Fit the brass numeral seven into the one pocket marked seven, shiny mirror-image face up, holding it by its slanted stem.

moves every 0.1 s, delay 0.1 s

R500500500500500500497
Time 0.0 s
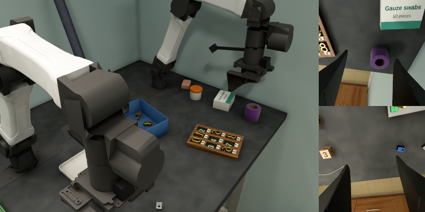C534 R475611334501600500564500577075 L569611449499600500563500577075

R505497505500496499500
R513493512500491497496
R521488519499485495500
R526485524498481494496
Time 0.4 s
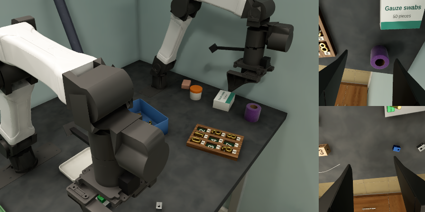C534 R478610336503600500559498581068 L569611449499600500563500577075

R528484527498480493500
R527485529499479493496
R525486533500478494500
R522489536500478495496
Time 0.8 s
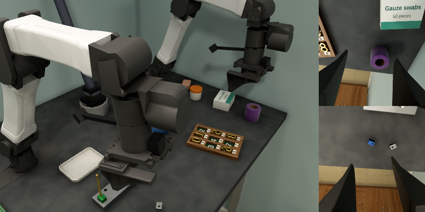C534 R488605346512599500536496593060 L569611449499600500563500577075

R516493539500478497500
R510497542501478499496
R506499543502478500500
R503501543503478500495
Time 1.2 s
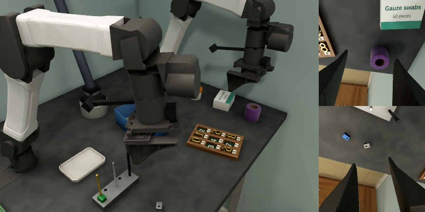C534 R494603361515599504508495600052 L569611449499600500563500577075

R502503542502478499500
R503504542502477498496
R504503541502477497500
R504503541502478496496
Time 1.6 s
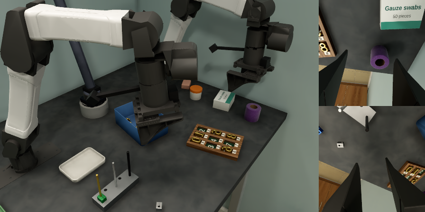C534 R495604377513598511480492598043 L569611449499600500563500577075

R503503541502478496500
R502503542502478495496
R501503542502478495500
R499503542502478495496
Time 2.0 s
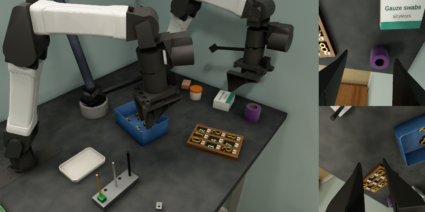C534 R496605392514597517453491588035 L569611449499600500563500577075

R497503542502477496500
R495504542502478496496
R494507542502478495500
R492511541502478495496
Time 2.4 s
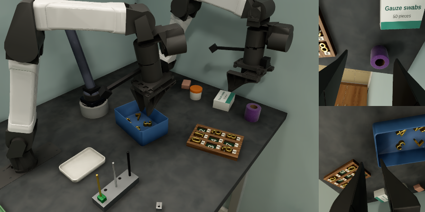C534 R495606407513596523430492571027 L569611449499600500563500577075

R490515540503478495500
R488518539503478496495
R486521539503478496500
R485522538503477495500
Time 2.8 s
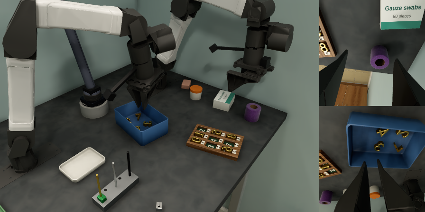C534 R491612422511595530413495549018 L569611449499600500563500577075

R485521535503479495500
R486518530503483496500
R490512521502488498500
R495505511501494499497
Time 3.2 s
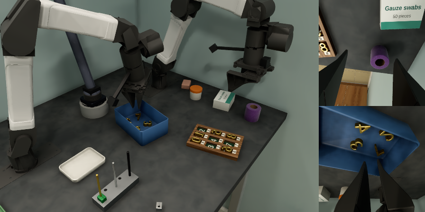C534 R485620434508593535404498527018 L569611449499600500563500577075

R498501504501498499497
hold
hold
hold
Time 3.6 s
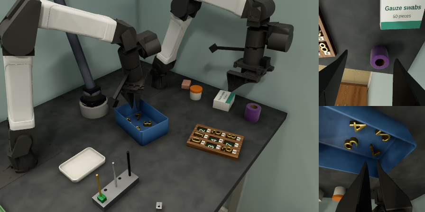C534 R484621436507593536403498524015 L569611449499600500563500577075

R505512506502498500500
R508524511503498501500
R508533513503498501500
R505534510
R502528506502499500500
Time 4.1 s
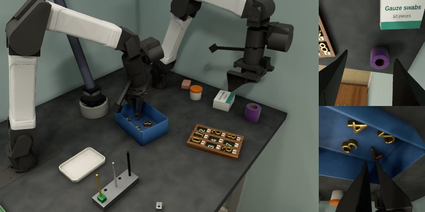C534 R486628439506592538403497522015 L569611449499600500563500577075

R500519503
R499510502
hold
hold
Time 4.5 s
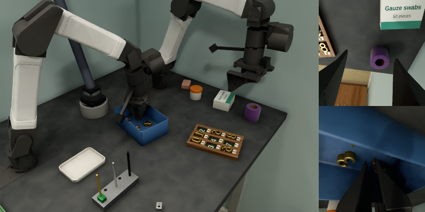C534 R487636440506592540402497522015 L569611449499600500563500577075

hold
R499500501500499500500
R498499501499500499485
hold
hold
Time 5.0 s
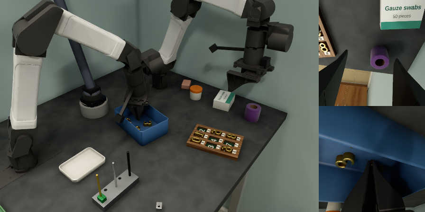C534 R486636440506592539402497522004 L569611449499600500563500577075

hold
R500497501 L499499499499499500497
R500487501 L494496494496496501500
R501475501 L487493489493493502495
R501463500501500498500 L481489485489490503500
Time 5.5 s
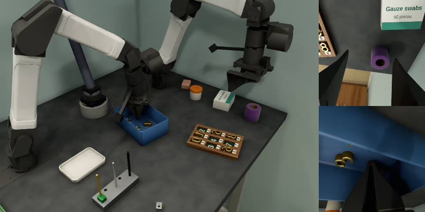C534 R486634440506592539402498521004 L568610448499600498562502578072

R501458498503500495500 L476486482487488504496
R501460495505499491500 L474483481486488505500
R502467494507499487500 L473482481487488506495
R503472492509499483500 L473482482487488506500
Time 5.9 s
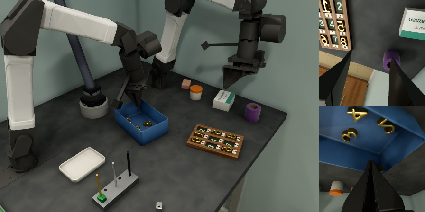C534 R487620440512590542402503521004 L560606442495598483550517585063

R505475492511499481500 L472481483487488507496
R506476492511498480500 L471480483486489508500
R506476493511498480500 L471479484487489509495
R506475492511498479500 L471478486487490510500
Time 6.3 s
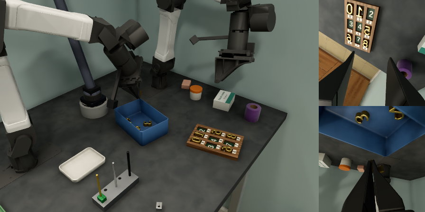C534 R488611437530579553405522522004 L550599436490594466535535587054

R506474492511498479500 L471478488487490511495
R506474492511498479500 L470477489487491512500
R505474492511498479500 L470476490488492513495
R505474492511498479500 L470474492488493513500
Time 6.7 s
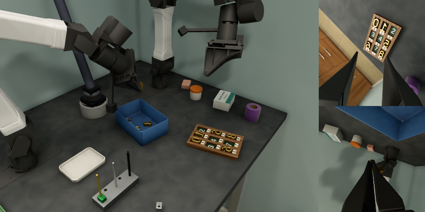C534 R490602433548561563413542525004 L539591431484585450518553583044

R504474492511498479500 L470474494489493514495
R504475492511498479500 L470474496489494515500
R504475491511498479500 L469474498490495515495
R504475491511498479500 L468473500490495516500
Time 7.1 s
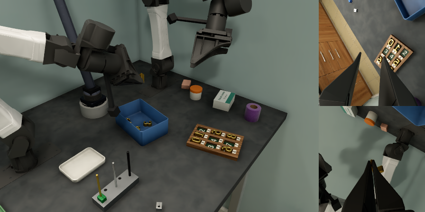C534 R492593430560537571426559531004 L528582429474573437501566575034

R504475492510498479500 L468473502490496516495
R504475492510498479500 L468474505491497517500
R504475492510498480500 L469475506492499517495
R503476492511498480500 L470478506493500516500
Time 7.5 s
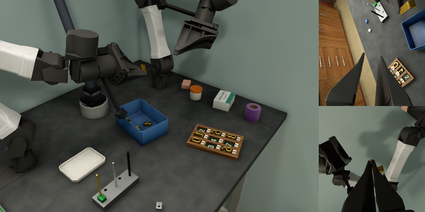C534 R494584427565511575442572539004 L516572430464558427483573566024

R503476491510498480500 L471481504493500515500
R502478491510498481500 L474488499495501512500
R500479492509498483500 L478495493497501508500
R499483493507498486500 L483501488498500505500
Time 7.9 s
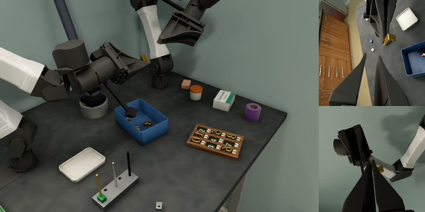C534 R495576423563485576460578548004 L506566432454545423469573561019

R499487495505499489500 L488505485499500502500
R499492498503499493500 L493505489
L497503494
hold
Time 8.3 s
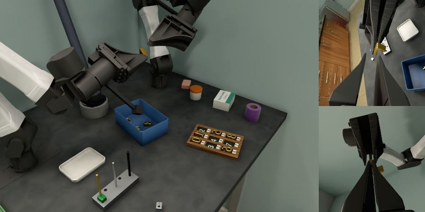C534 R495571421559470575471579554004 L500566427452541423467573560019

hold
L498508495501499499500
L496514492501498498500
L497513493
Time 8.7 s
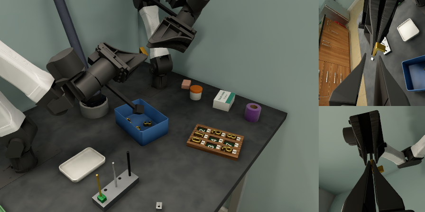C534 R495571421558470575472580554004 L499568426452542423467573560019

hold
hold
hold
L500502496500500500500
L499504493
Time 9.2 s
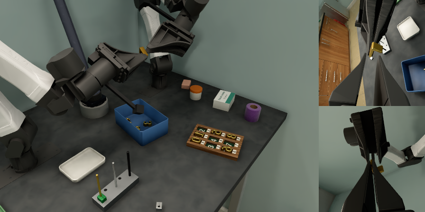C534 R495571421558470575472580554004 L499570425453543423467573560019

L499505491
L500505491
L500504494
L501502497500500500500
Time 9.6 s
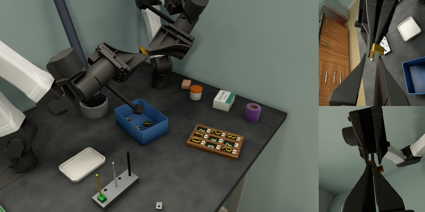C534 R495571421558470575472580554004 L498572423453543423467573560019

hold
L500500499
hold
L499497500499500499500
L499495501498500499500
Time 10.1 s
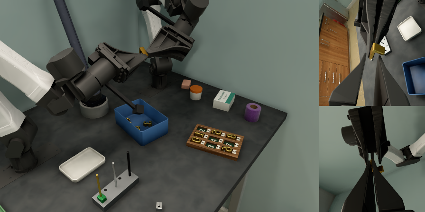C534 R495571421558470575472580554004 L498573422453543423467573560019

L499495500
hold
hold
hold
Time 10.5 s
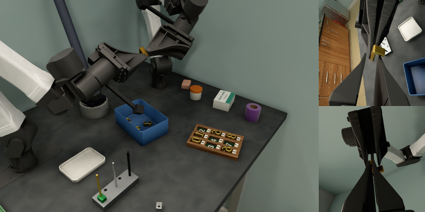C534 R495571421558470575472580554004 L498572422453542423468574560019

L500498500499500499481
hold
hold
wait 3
R499500500500499500512
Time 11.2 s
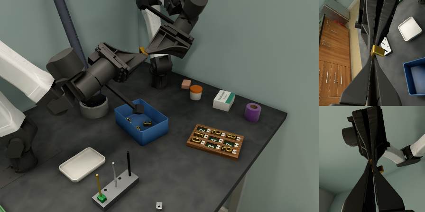C534 R495570421558470575472580554004 L498572422453542423468574560003

hold
hold
hold
R495501497 L504499500500500499500
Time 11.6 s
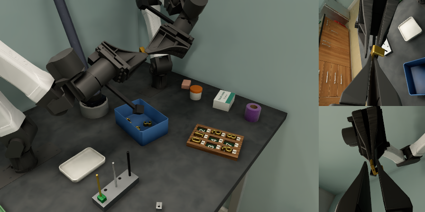C534 R495571421558470575472580554016 L498572422453542423468574560003

R489503489500500500500 L509501501501499498500
R485504479500503500500 L515507501504499495500
R485505469500506499503 L520514499508499492500
R490504460500510499506 L523521497511499489500
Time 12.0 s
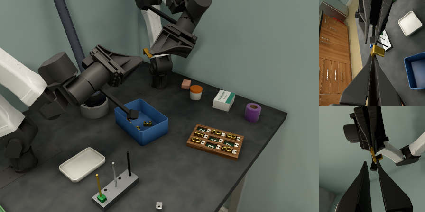C534 R491572415560470574473580554016 L502573422456547423471573562003

R495503453500514500500 L525526495513498487500
R499502449500517500503 L526529493514498485500
R501501448500518500500 L527531491514498484500
R502500447500518500503 L528532491514498484500
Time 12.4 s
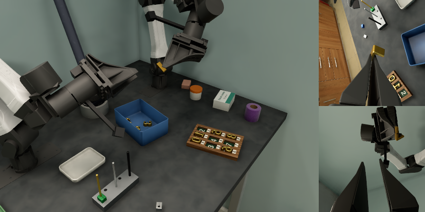C534 R490573398573470561484580558025 L511583420468566432481566572003

R501499446500519500500 L528532491515498484500
R500499450501517500500 L527531492515498485500
R501498456501515500500 L526530492515499485500
R501497468500510499500 L526530492515499485500
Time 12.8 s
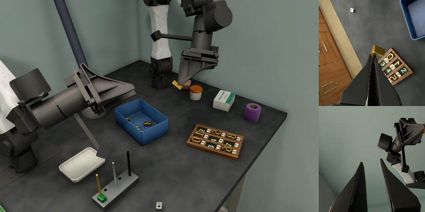C534 R491573378585470543498580560028 L522594416485582445491554583003

R501497483500506499500 L528530492515498484500
R500498494500502499503 L529530492515498484500
R500498498 L529530493515498484500
L528530494515499484500
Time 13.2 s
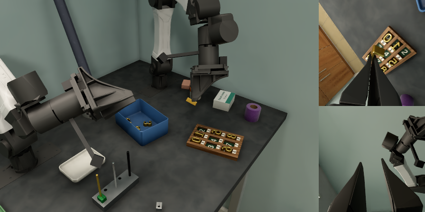C534 R491573372588470536502580561031 L532605413504592461498539592003

L528529494515499484500
L527528493515498484500
L527527493514498485500
L527528492515498485500
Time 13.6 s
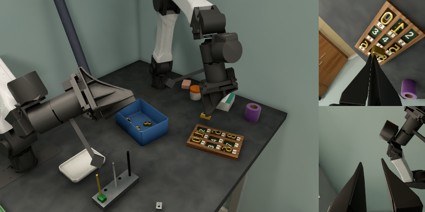C534 R491573372588470536502580561031 L543616410524595479502521598003

L528528492515498485500
L526526492514498485500
L523522493512499488500
L516515495508499491500
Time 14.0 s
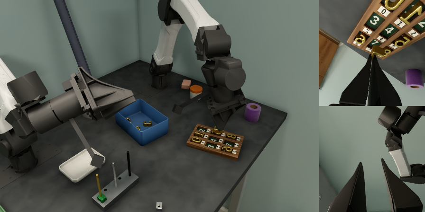C534 R491573372588470536502580561031 L553625407543590497502503600003

L509508498
L503503500
hold
hold
L508507501501500499500
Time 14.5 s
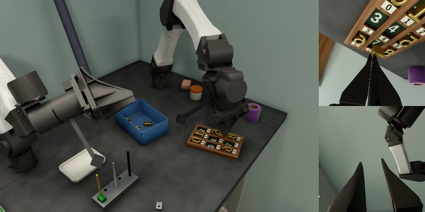C534 R491573372588470536502580561031 L556628406547588502501498600003

L514513502
L516516502
L514516502500501498500
L509511501
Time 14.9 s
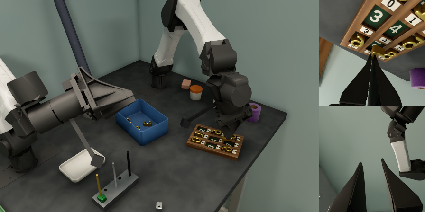C534 R491573372588470536502580561031 L560633407548588502501497600003

hold
hold
hold
L502502500500499501500
L502504501
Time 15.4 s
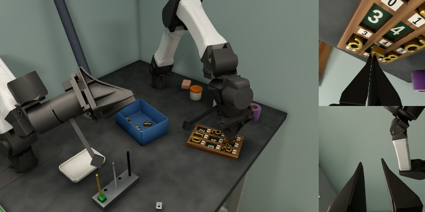C534 R491573372588470536502580561031 L561634407549587502501497600003

L501505500500499501500
L500506500
L500507500
L500507500
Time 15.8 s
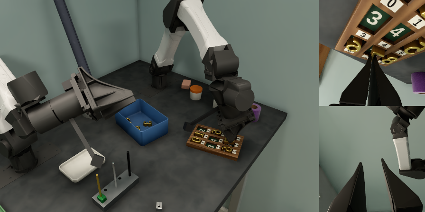C534 R491573372588470536502580561031 L562636408548588503501497600003

hold
hold
L500503499499500500510
hold
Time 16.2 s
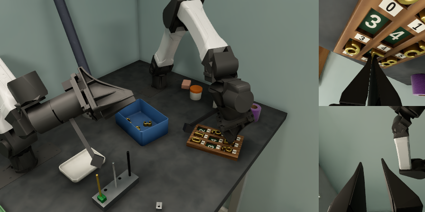C534 R491573372588470536502580561031 L561637408548588503501497600003

hold
hold
L500500499
L498492500
L496483503500500500511
